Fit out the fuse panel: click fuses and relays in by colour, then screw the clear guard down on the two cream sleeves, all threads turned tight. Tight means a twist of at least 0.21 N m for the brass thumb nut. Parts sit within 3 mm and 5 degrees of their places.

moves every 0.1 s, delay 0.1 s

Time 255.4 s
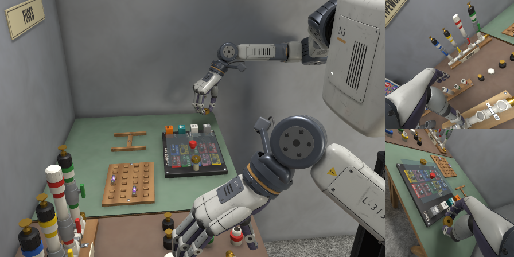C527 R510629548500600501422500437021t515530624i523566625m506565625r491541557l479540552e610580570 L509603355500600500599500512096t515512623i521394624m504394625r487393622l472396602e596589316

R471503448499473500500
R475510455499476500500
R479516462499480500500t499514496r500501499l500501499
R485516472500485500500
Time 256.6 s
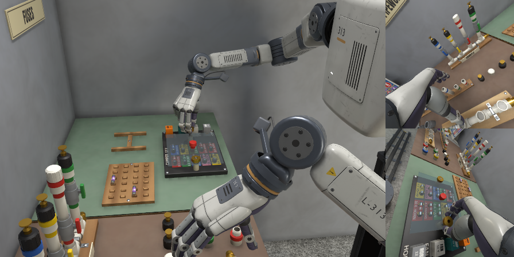C527 R497635524500600501457500410020t514530624i523566625m506565625r490542556l478542551e581581571 L509603355500600500599500512096t515512623i521394624m504394625r487393622l472396602e596589316

R500507500
R500505500500503500500
R500504500500522500500e515500502
R500502499500542500500e532518492
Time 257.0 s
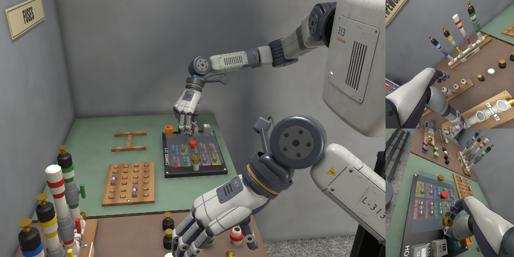C527 R497638524500600500455501411020t514530624i523566625m506565625r490542556l478542551e582582570 L509603355500600500599500512096t515512623i521394624m504394625r487393622l472396602e596589316

R500501499500556500500e539537479
R500501499500559500500e535548467
R499500500500546500500
R499500500500525501500
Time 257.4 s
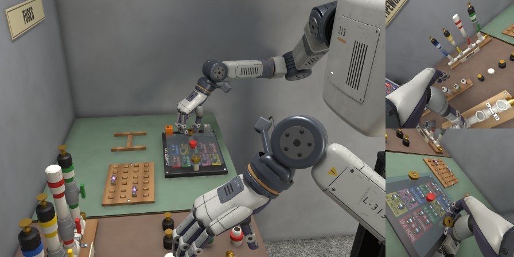C527 R497638523501600500409501459020t513530624i523565625m506565625r490542556l478542551e593592565 L509603355500600500599500512096t515512623i521394624m504394625r487393622l472396602e596589316

hold
hold
R499500501t502513496i500495499m500494498r500501500
R500500499501499499500t501506498i500498499m500497499
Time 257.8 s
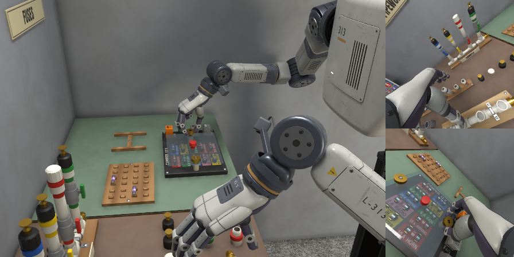C527 R497638523500600500404500471020t513529624i523565625m506565625r490542556l478542551e596597560 L509603355500600500599500512096t515512623i521394624m504394625r487393622l472396602e596589316

R509500490t500499500i500501500m500501500r500499500
R517500483t500497500i499503500m500503500r500499500
R516500498t500496500i500504500m500503499
R507500522i500502500m500498499
